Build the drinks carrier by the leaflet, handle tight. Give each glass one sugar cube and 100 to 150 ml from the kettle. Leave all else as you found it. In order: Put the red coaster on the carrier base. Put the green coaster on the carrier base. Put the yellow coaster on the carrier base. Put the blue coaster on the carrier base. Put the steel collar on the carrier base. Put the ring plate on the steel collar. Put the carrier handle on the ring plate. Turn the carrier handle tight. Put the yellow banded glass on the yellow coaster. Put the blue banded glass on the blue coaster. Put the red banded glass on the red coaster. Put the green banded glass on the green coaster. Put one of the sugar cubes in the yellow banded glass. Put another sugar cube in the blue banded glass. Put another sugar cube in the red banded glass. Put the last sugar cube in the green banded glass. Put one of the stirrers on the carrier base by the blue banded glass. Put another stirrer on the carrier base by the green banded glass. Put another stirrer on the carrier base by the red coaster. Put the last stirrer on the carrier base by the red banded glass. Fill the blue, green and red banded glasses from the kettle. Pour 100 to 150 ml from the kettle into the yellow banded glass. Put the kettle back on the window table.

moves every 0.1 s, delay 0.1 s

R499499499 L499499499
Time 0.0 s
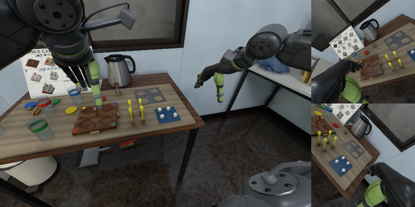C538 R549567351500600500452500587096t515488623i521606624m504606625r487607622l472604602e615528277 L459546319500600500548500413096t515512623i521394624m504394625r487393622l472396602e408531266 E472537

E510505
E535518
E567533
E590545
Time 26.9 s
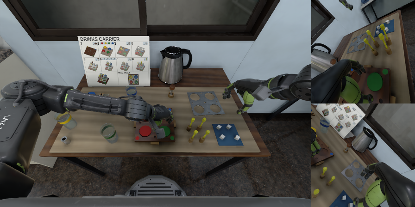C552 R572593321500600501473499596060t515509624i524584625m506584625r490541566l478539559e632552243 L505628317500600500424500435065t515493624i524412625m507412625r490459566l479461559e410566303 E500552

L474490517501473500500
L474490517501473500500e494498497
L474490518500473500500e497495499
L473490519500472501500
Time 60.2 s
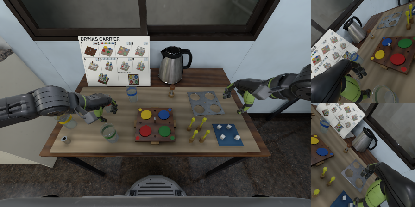C552 R572593321500600501473499596060t515509624i524584625m506584625r490541566l478539559e633552243 L446611318500600500451501413035t516478625i524428625m507428625r491460566l479461560e368555256 E500552

L448504484
L448504485
L448504485e500496450
L449505485e503498456
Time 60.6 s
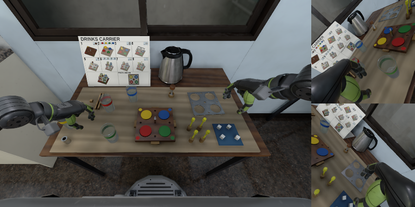C552 R572593321500600501473499596060t515509624i524584625m506584625r490541566l478539559e633552244 L423614311500600500451501413035t516478625i524428625m507428625r491460566l479461560e365552230 E500552

L452507486e505499464
L458509488e505498473
L467514490e503500484
L476518493
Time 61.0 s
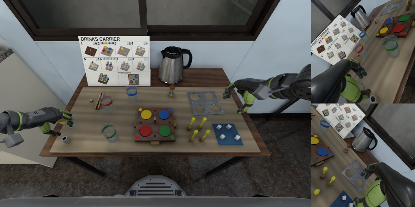C552 R572593321500600501473499596060t515509624i524584625m506584625r490541566l478539559e633552244 L402617305501600501451501413035t516478625i524428625m507428625r490460566l479461560e367551214 E500552

L486519496
L494519498
L499514500
L500508501
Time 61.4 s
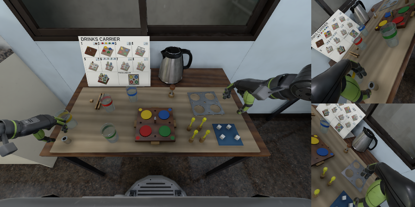C552 R572593321500600501473499596060t515509624i524584625m506584625r490541566l478539559e633552244 L395625302500600500451500413035t516478625i524428625m507428625r490460566l479461560e368551213 E500552

L500503500
hold
hold
hold
